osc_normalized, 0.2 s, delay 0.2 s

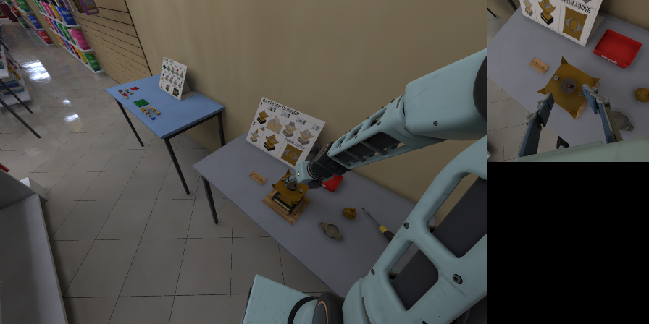R 467 97 199, 40 17 -90, 40 -92 0, 70. Base. Camera -5 162 750, 66 23 -72, 34 -94 0

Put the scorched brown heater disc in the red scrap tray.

[0.060, 0.022, -0.127, 0.000, 0.000, 0.000, -0.01, 0.000, 0.000, 0.000]
